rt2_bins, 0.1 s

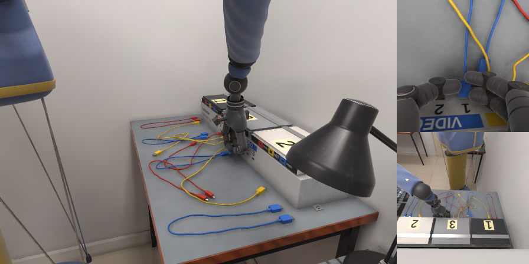R 625 -500 38, 15 7 -99, 45 88 13, 8, tips 0 -14 159, 15 12 163, -15 21 160. Camera -111 -1038 464, 66 66 -36, 70 -71 -1

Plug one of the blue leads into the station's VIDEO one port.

0 129 128 128 126 128 128 255 128 128 128 128 128 128 128 128 128
